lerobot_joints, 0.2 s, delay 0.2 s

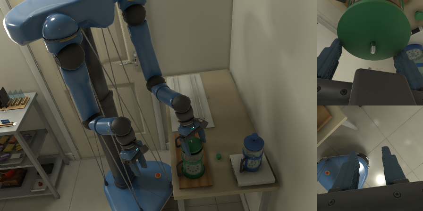R joints 15 -9 132 0 -106 160, 402 -300 216, 28 -8 -96, 7 -99 10, 39. L joints -34 23 90 -6 -96 -163, 544 -73 206, 29 -7 -95, 27 96 1, 92. Torso joints 845. Base. Camera 944 -795 1136, -48 61 -63, 84 54 -12
{"right_j1.pos": 14.6, "right_j2.pos": -8.9, "right_j3.pos": 131.8, "right_j4.pos": -0.3, "right_j5.pos": -106.0, "right_j6.pos": 160.2, "right_grip.pos": 42, "left_j1.pos": -34.3, "left_j2.pos": 22.8, "left_j3.pos": 89.5, "left_j4.pos": -5.9, "left_j5.pos": -95.7, "left_j6.pos": -162.9, "left_grip.pos": 97, "t1.pos": 845.0, "forward.pos": 0.0, "left.pos": 0.0, "turn_left.pos": 0.0}

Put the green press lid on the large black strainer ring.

{"right_j1.pos": 14.6, "right_j2.pos": -8.8, "right_j3.pos": 131.7, "right_j4.pos": -0.2, "right_j5.pos": -106.0, "right_j6.pos": 160.2, "right_grip.pos": 42, "left_j1.pos": -33.4, "left_j2.pos": 26.2, "left_j3.pos": 83.3, "left_j4.pos": -4.2, "left_j5.pos": -97.7, "left_j6.pos": -163.3, "left_grip.pos": 91, "t1.pos": 845.0, "forward.pos": -0.1, "left.pos": -0.1, "turn_left.pos": 0.0}
